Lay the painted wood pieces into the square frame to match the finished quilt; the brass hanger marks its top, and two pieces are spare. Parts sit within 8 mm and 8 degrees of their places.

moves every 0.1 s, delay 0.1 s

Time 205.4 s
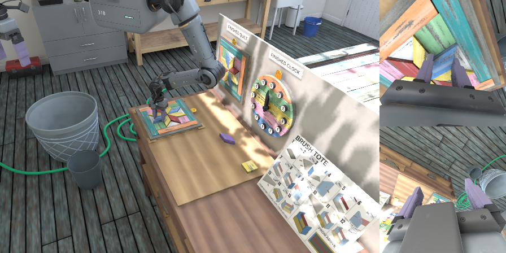C539 R363605455500600500409500541094e338526526 L459749569501600500407501536039e524653525

hold
hold
hold
hold
L500493500500500501540
L500484500500500501540
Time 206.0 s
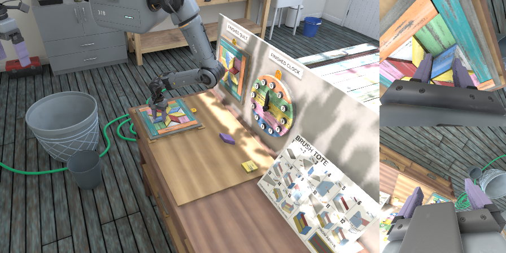C539 R363605456500600500409500541094e338526526 L459748569500600500407500536046e524652524

L501472499500500500540
L501461498500500500540
L502454495500500500533
L505452493
L507459492
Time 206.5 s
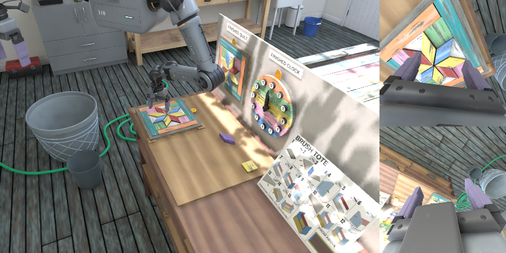C539 R363605456500600500409500541094e338526526 L460726567499600500407499536094e519651508

L507468492
L505478494
L503487496
L502494499
L501498500
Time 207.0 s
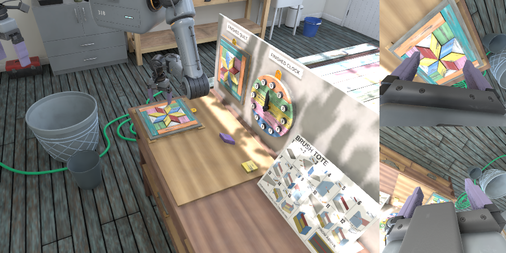C539 R363605455500600500409500541094e338526526 L462716564500600500407500536094e505649493

hold
hold
hold
hold
hold
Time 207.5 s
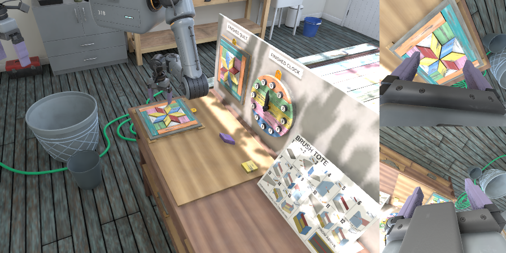C539 R363605455500600500409500541094e338526526 L462716564500600500407500536094e505649493

hold
hold
hold
hold
hold
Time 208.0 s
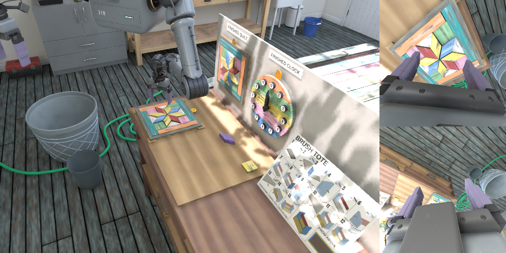C539 R363605455500600500409500541094e338526526 L462716564500600500407500536094e505649493

done
